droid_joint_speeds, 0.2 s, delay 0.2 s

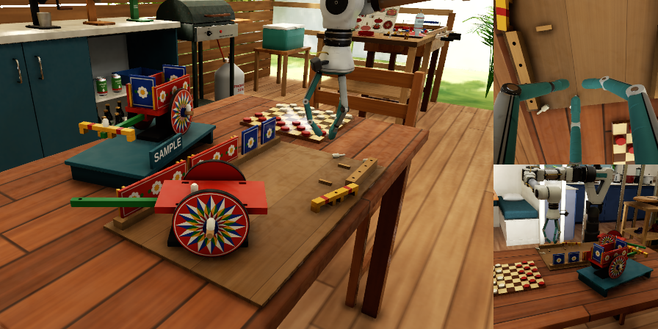R joints 89 76 -98 85 -90 78 -138, 497 -480 93, -1 1 -100, 84 -54 -1, 23, tips 0 -18 200, 15 9 200, -16 9 199. Torso joints 334. Base. Camera 80 358 410, 57 -72 -41, -78 -63 2

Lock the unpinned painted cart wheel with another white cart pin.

[-0.10, -0.02, -0.01, -0.11, 0.03, -0.10, -0.09, 0.87, 0.000, 0.000, 0.000, 0.000, 0.000, 0.000, 0.000, 0.000, 0.000, 0.000, 0.000, 0.000, 0.00]
